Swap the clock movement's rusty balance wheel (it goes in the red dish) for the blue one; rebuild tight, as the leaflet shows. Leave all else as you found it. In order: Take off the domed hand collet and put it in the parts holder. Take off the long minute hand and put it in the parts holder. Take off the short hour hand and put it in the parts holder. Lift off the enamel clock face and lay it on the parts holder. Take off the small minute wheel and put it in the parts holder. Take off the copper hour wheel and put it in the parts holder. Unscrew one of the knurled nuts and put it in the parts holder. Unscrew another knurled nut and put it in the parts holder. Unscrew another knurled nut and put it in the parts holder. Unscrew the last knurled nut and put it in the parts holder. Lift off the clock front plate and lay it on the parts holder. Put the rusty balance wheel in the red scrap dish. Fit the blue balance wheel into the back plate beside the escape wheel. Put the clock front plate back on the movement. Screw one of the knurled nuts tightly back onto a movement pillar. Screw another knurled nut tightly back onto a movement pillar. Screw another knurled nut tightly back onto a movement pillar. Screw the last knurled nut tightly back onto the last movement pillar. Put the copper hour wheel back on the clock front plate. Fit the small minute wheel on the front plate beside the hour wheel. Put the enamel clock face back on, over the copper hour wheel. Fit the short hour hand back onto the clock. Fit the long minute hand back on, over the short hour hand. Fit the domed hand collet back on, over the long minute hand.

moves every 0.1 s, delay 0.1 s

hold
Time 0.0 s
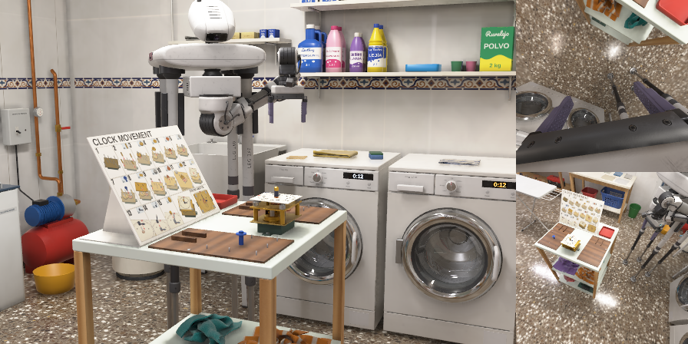C509 R525541779500600500404500473110e526509865

Re504505498
Re510514495
hold
hold
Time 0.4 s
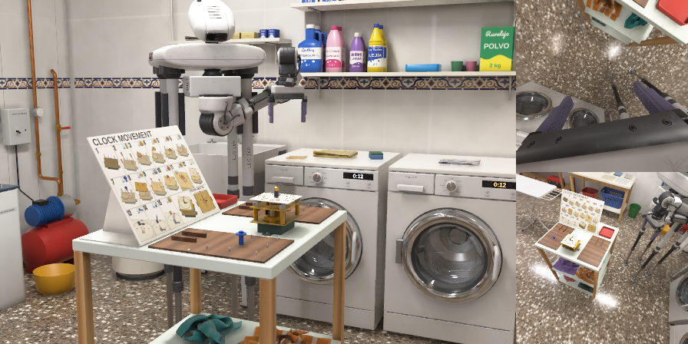C509 R526541779500600500404500473110e529512864

hold
hold
hold
B500501502
B501507510
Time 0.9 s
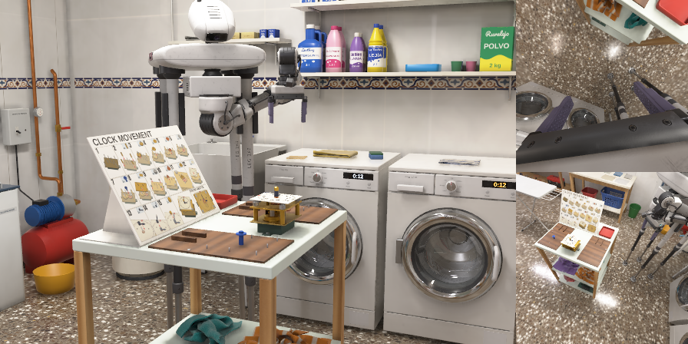C509 R526541779500600500404500473110e529512864

B502516523
B503526536
B503533546
B503537552
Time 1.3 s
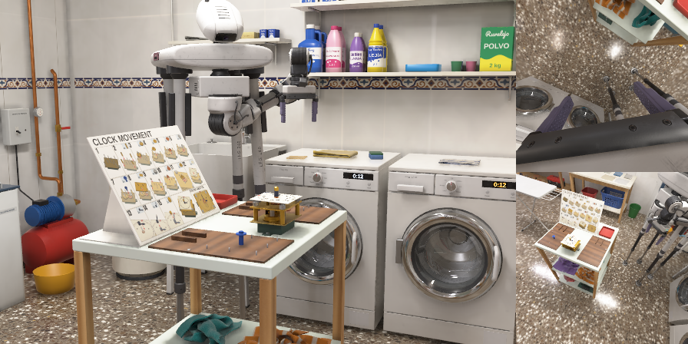C509 R546541791500600500407500462110e538512874

B503537554
B503535551
B503530543
B502522532
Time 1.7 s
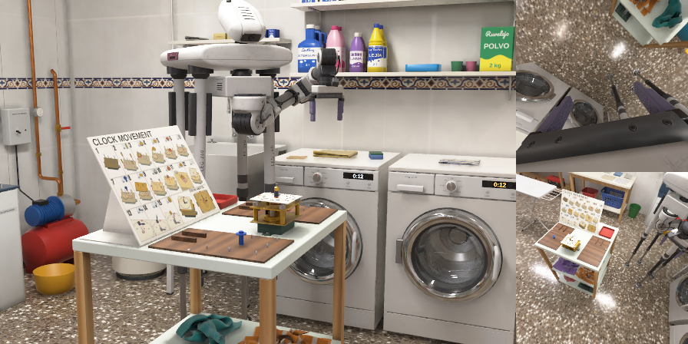C509 R568541807500600500413500451110e551512890

B501512519
hold
hold
hold
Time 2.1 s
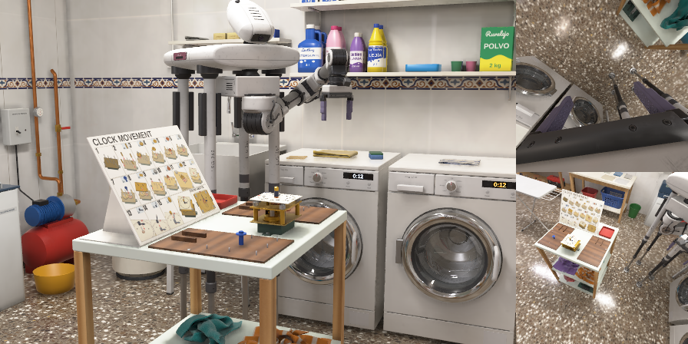C509 R573541812500600500414500448110e554512895

hold
hold
B501501500
B505503500
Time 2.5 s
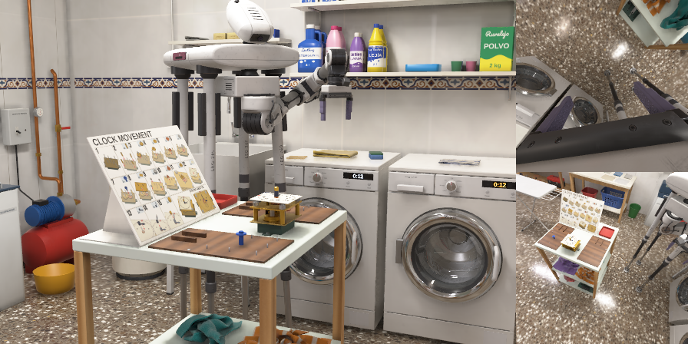C509 R573541812500600500414500448110e554512894

B510507500
B517511500
B523516500
B529519500
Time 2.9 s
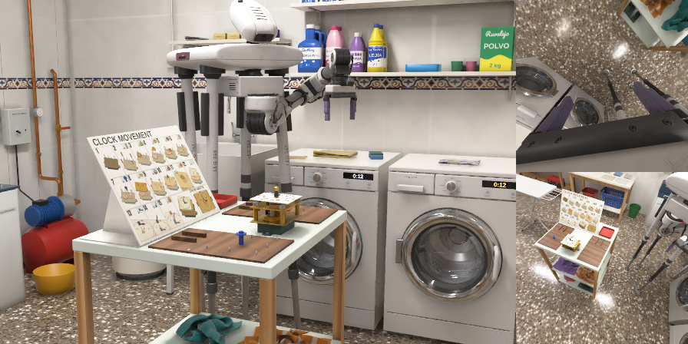C509 R581541808500600500414500448110e560512891

B534523501
B540526501
B544530500
B549532500
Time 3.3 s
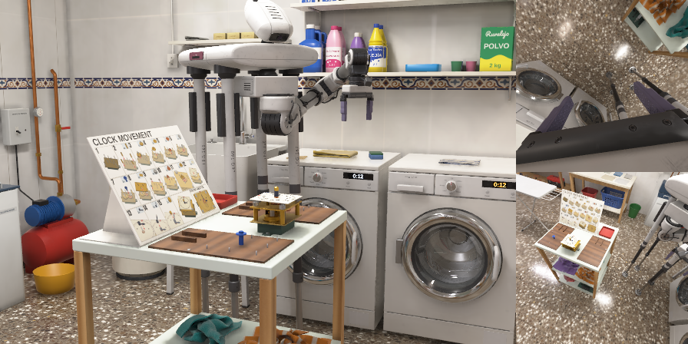C509 R597541801500600500415500448110e577512883

B552535500
B556537501
B558539501
B561540501
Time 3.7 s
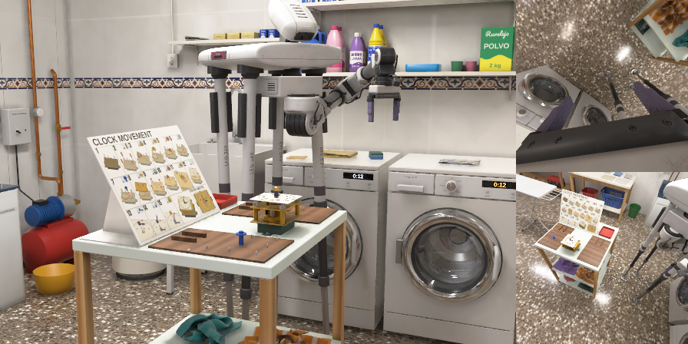C509 R621541790500600500415500448110e602512872

B562541500
B564542500
B564543500
B564543501
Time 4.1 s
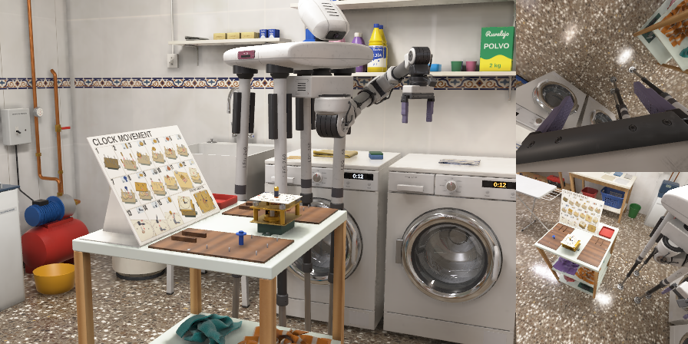C509 R653541775500600500415500448110e630512859

B563542501
B562541501
B560540500
B557538500
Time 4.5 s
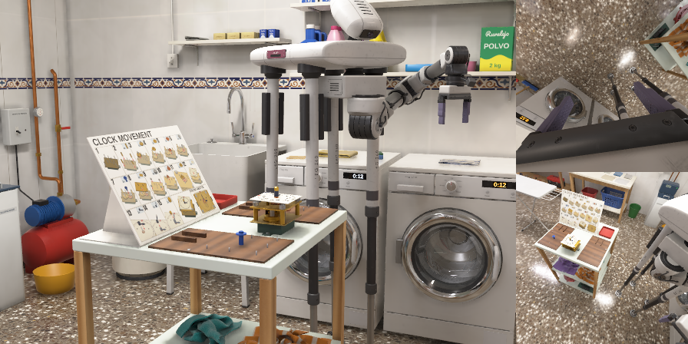C509 R678541764500600500415500448110e658512846

B554536500
B551534501
B547531501
B542528500
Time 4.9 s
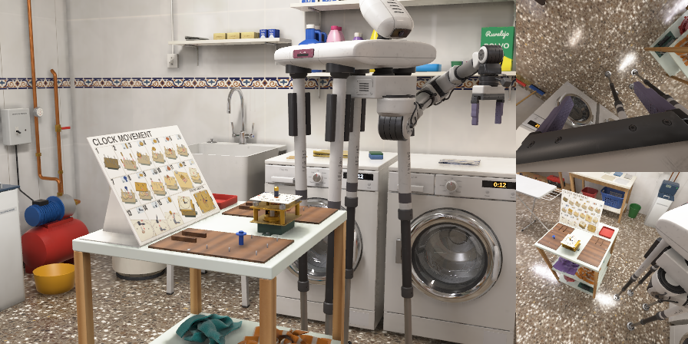C509 R701541753500600500415500448110e681512836

B537525500
B532521500
B527517500
B521514500
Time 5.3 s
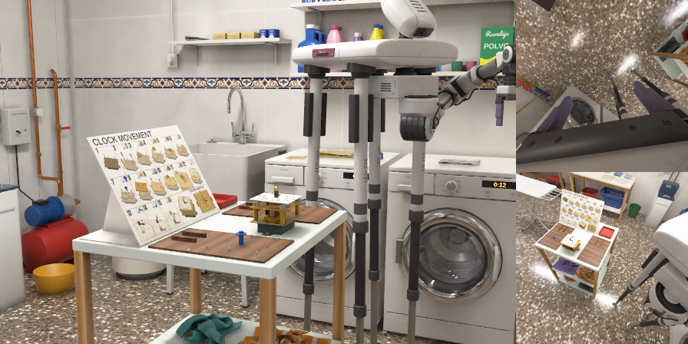C509 R716541746500600500415500448110e696512829

B515510500
B509506500
hold
hold
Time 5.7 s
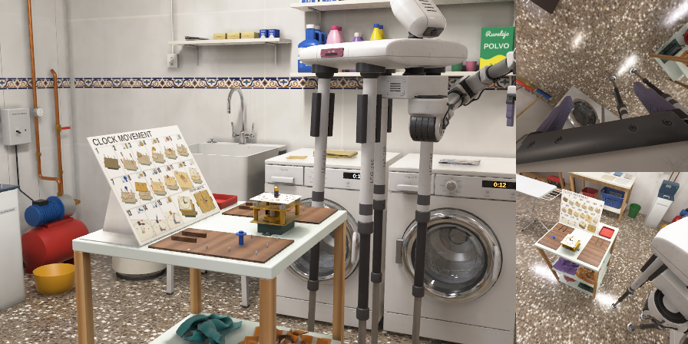C509 R721541744500600500415500448110e701512826

hold
hold
hold
hold
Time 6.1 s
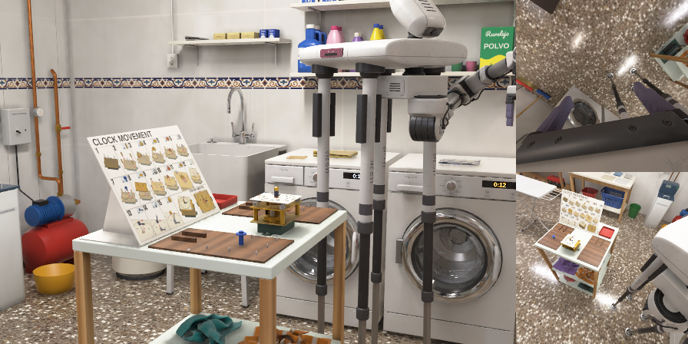C509 R720541744500600500415500448110e700512827

hold
B501500499
B504502495
B508506489
B514510481
B520513474
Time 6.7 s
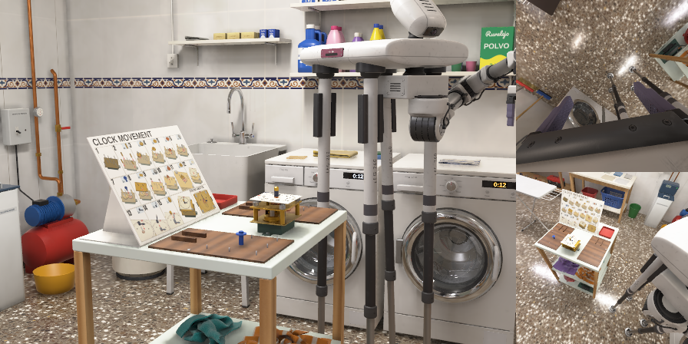C509 R721541741500600500414500449110e704512823

B526515467
B531518461
B535521454
B540524448
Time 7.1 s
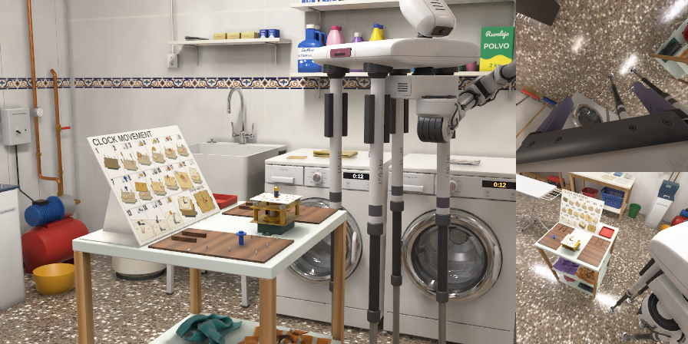C509 R725541722500600500408500460110e717512806

B544526443
B549528438
B552530433
B556532428
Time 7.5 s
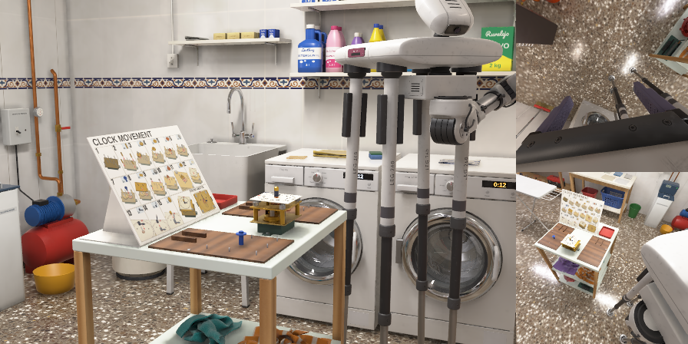C509 R728541697500600500403500474110e734512777

B559533425
B562534421
B564535418
B566536416
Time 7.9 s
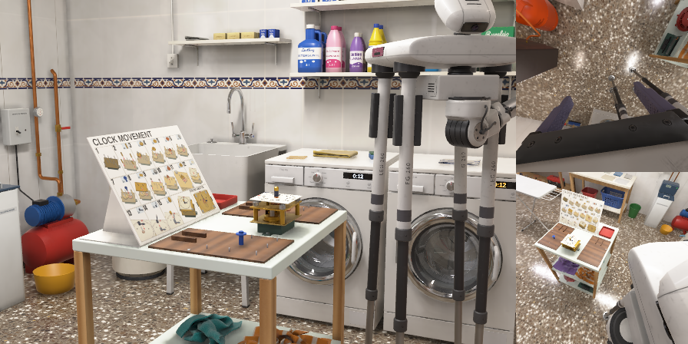C509 R724541661500600500400500495110e748512737

B568537415
B569538414
B569538413
B568537413
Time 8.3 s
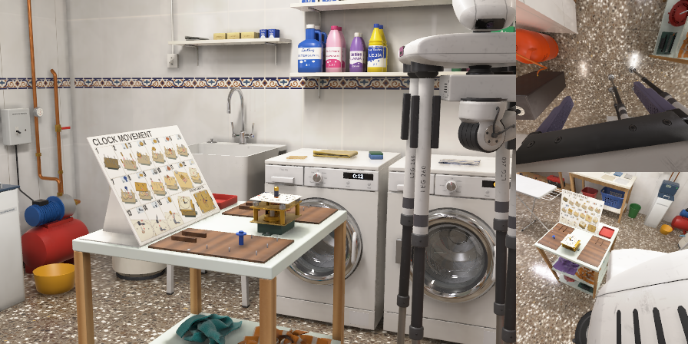C509 R711541622500600500402500520110e753512689

B567537414
B566536416
B565536418
B563535420
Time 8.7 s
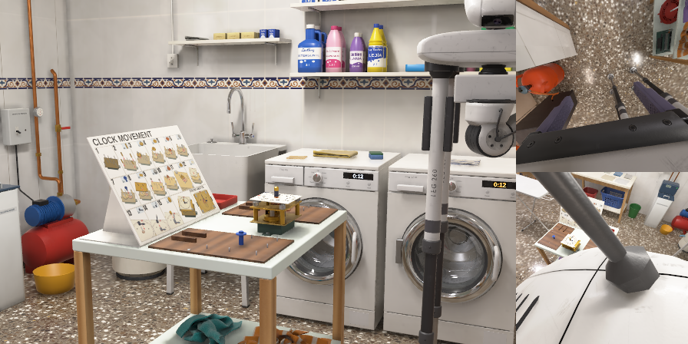C509 R689541587500600500410500543110e746512644

B561534422
B558532426
B554531431
B550529436
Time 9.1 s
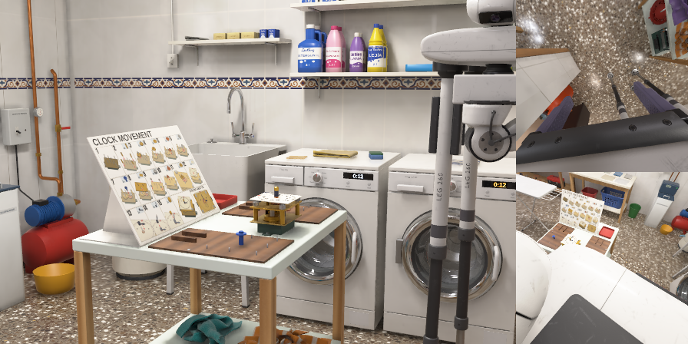C509 R662541562500600500421500562110e730512605

B546527440
B542524446
B537522452
B532520458
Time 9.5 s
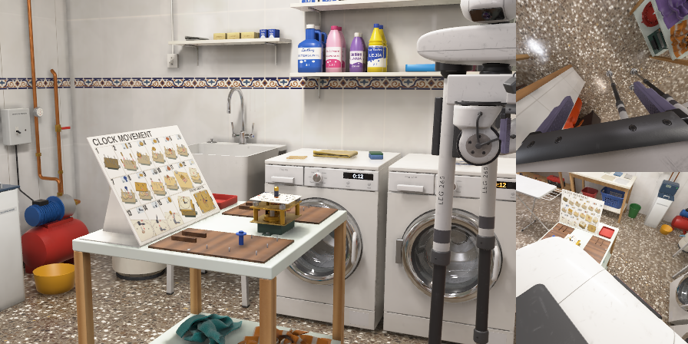C509 R639541547500600500432500574110e714512580

B527517464
B522514471
B517510478
B512507485
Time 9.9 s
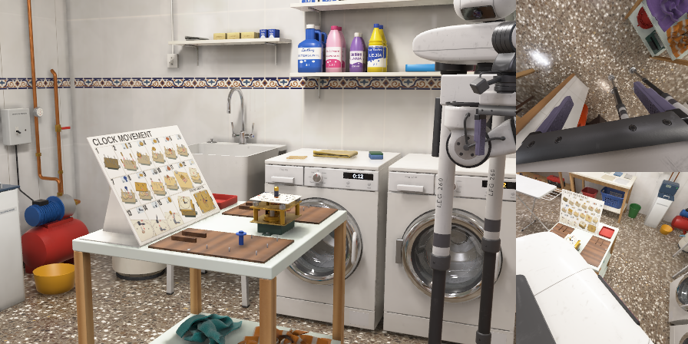C509 R624541540500600500440500580110e704512567

B506504492
hold
hold
hold
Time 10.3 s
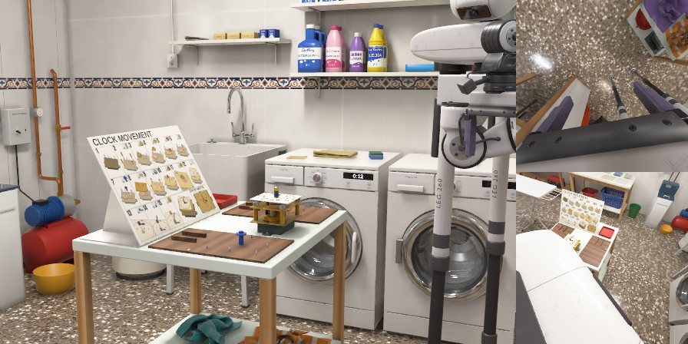C509 R621541539500600500442500581110e702512565

hold
hold
B501501498
B502504491
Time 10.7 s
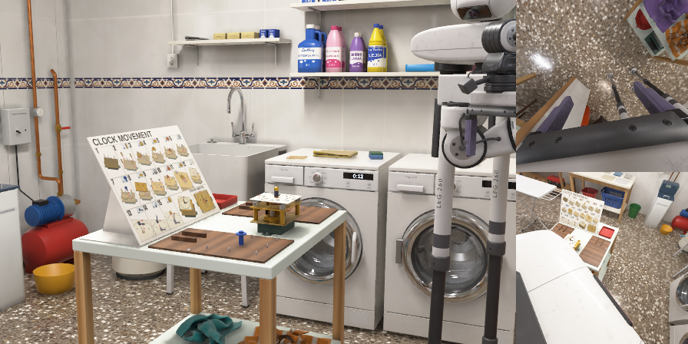C509 R621541539500600500442500581110e702512565

B505509481
B508513471
B511517462
B514521453
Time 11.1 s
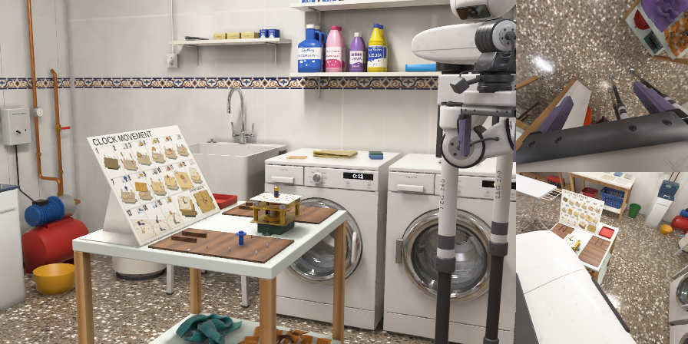C509 R615541538500600500447500585110e696512558

B516525445
B518528438
B520530432
B522532426
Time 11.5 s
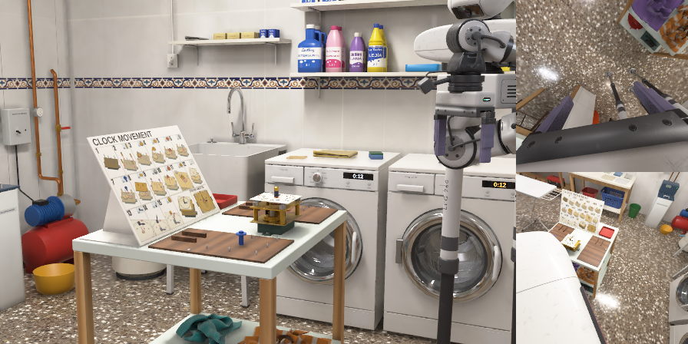C509 R598541538500600500461500592110e680512543

B524534422
B525535419
B525536417
B525536416
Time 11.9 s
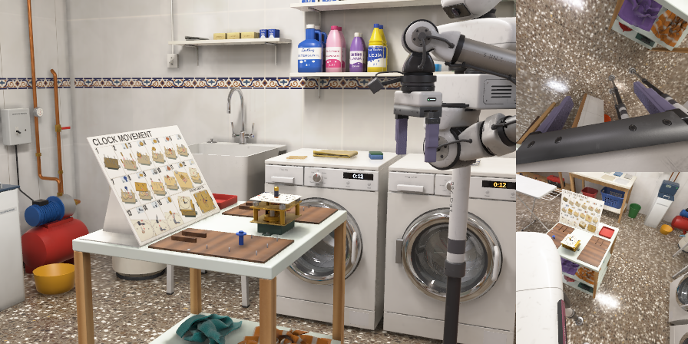C509 R575541542500600500482500598110e656512529

B525536416
B525535418
B524534421
B522533426
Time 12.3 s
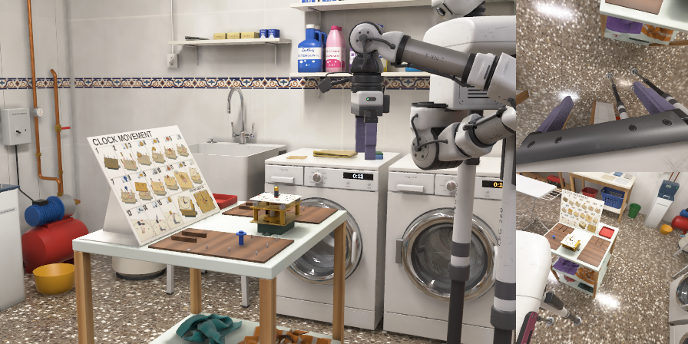C509 R552541552500600500506500600110e628512520

B520531431
B518528436
B517525443
B514522451
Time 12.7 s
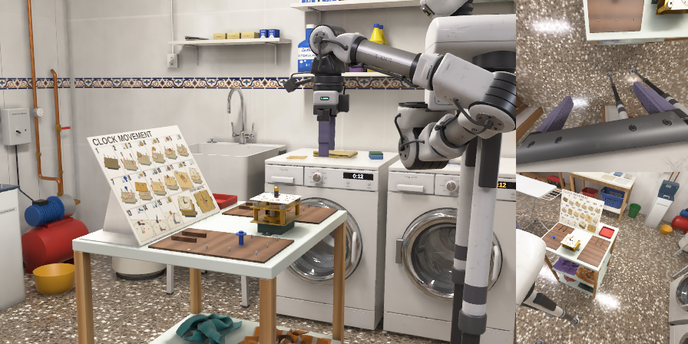C509 R535541565500600500527500596110e605512518

B511518460
B508514469
B506509478
B504505488
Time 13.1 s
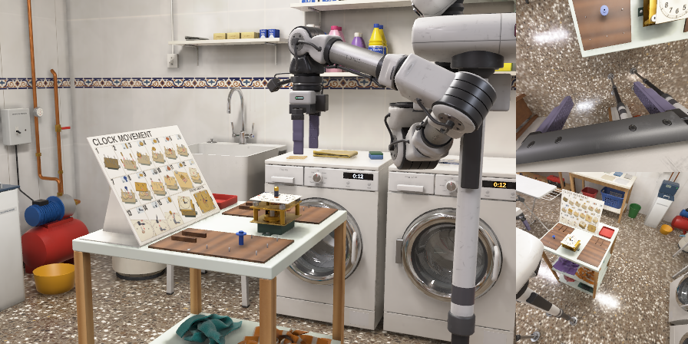C509 R528541572500600500536500593110e594512519

hold
hold
hold
R499500504500500500460
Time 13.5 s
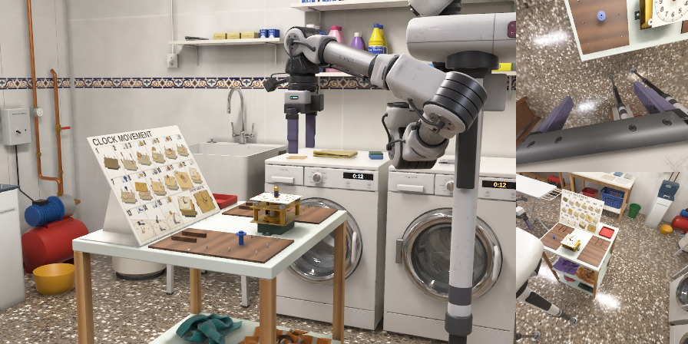C509 R527541573500600500537500593110e593512519

R498500510500500500460
R496500522500500500460
R494500534500501500500
R491500545500501500460e462487511
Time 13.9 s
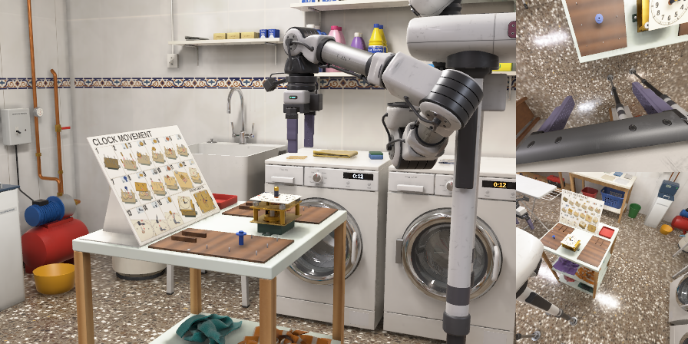C509 R526541581500600500537500593084e587509521

R490500551500501500460e453490514
R490501553500501500460e446496516
R490503553500501500460e444498520
R490513552501501500460e451495523
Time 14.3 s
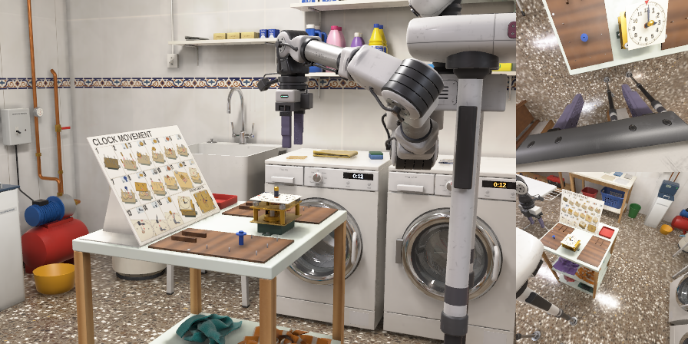C509 R522541599500600499538501592062e565506527

R490524552501501500469e451502525
R491536552e447512527
R490543552
R490546551500501501500
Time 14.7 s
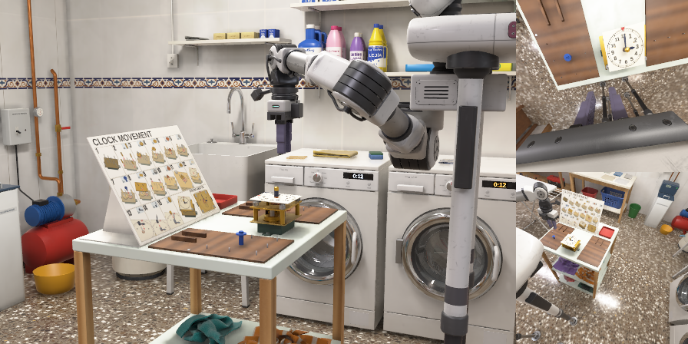C509 R517554623501600500539500592024e544508539

R492543546e458513533
R494534535e464523526
R495524523e476521517
R497514512
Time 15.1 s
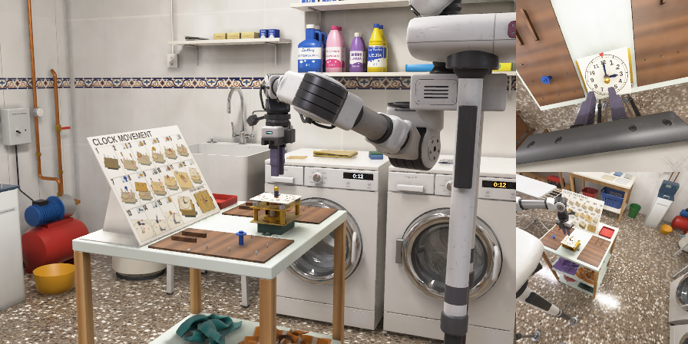C509 R514568638500600499540501592024e529514550

R499507505
hold
hold
hold
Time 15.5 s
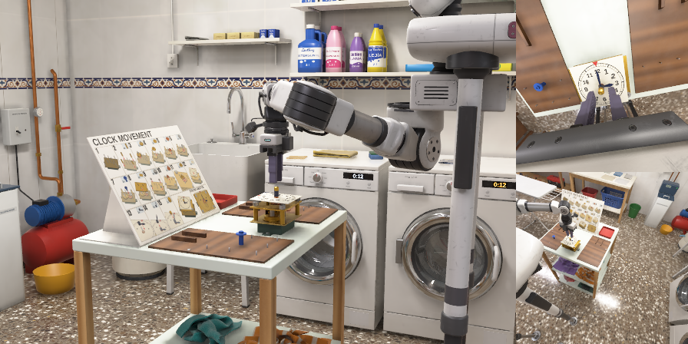C509 R514570640500600500540500592024e528515551

hold
hold
R501503498
R502507497501500500500
R502511497
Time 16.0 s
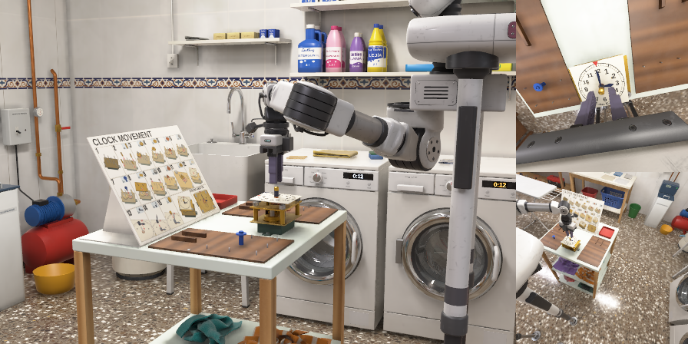C509 R514571639500600500540500592024e529516550

R501512498
R500510499
R500506499
hold
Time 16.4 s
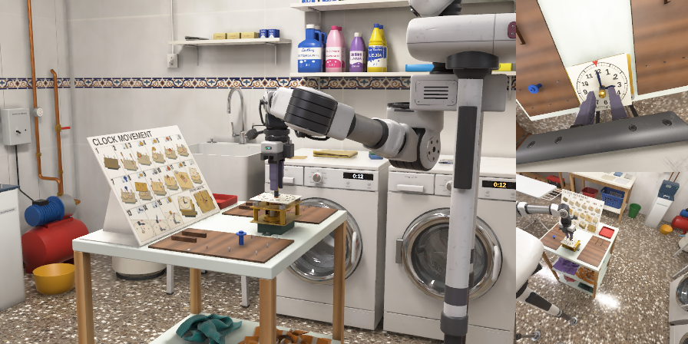C509 R515575639500600501540499592024e529518549

hold
R500500501500500500476
hold
R500500500
hold
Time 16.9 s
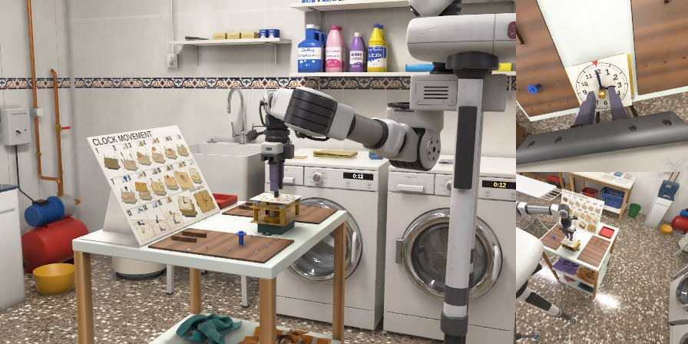C509 R515576639500600501540499592014e529518549

hold
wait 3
R500496499
R500493499
R500490500
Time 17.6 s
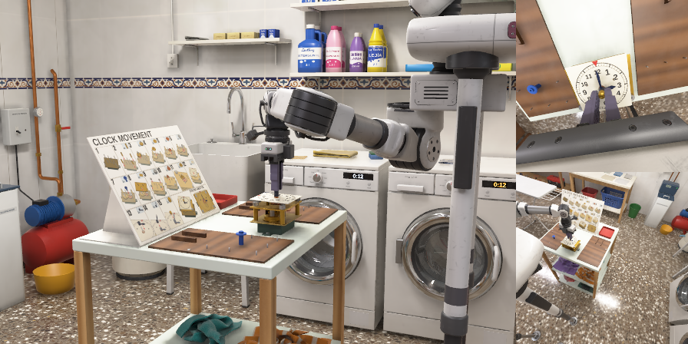C509 R515575639500600501540499592012e529518549

R501490502
R506493507
R512497513
R522501523
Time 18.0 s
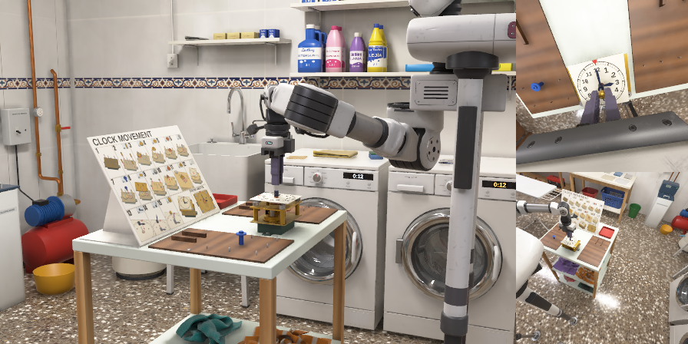C509 R516571640500600501540499592012e528515551

R530505531
R535516536
R535528537
R535539536501500500500
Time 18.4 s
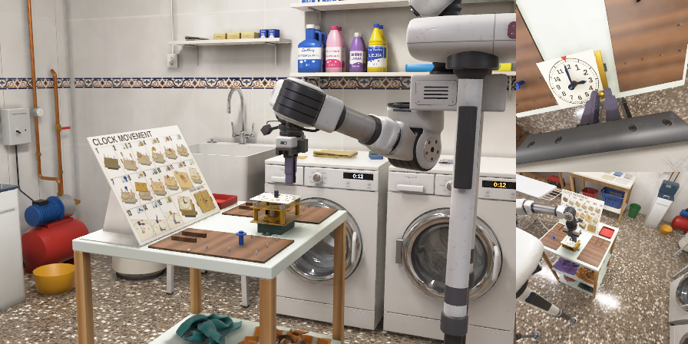C509 R528576653500600500540500592012e520514565

R532544533
R524544525
R516541517
R508531508
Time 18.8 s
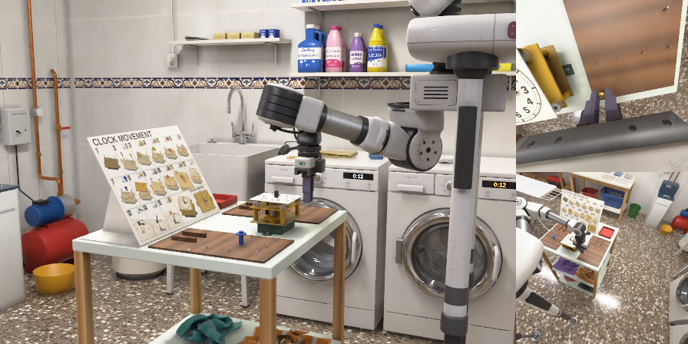C509 R540595666500600501540499592012e512519581

R503520503
R500511500
R500506500
R500503500
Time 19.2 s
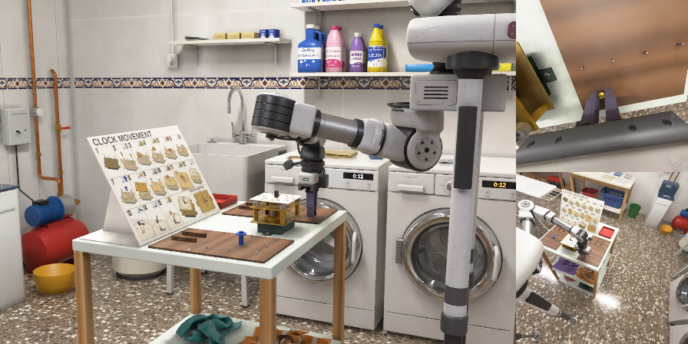C509 R541601666500600501540499592012e511522583

hold
hold
R500501500500500500512
hold
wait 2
